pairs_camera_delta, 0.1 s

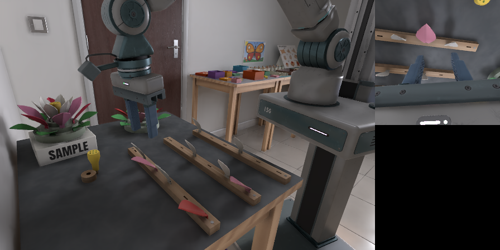R -96 7 474, 5 89 46, -77 -26 59, 47. Base. Camera 1080, 2 -93 -37

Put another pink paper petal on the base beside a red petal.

position x=-2 y=+22 z=-20 rotation rx=-0.2 ry=+9.8 rz=+3.9 | base forward=+0 left=+0 turn_left=+0.0
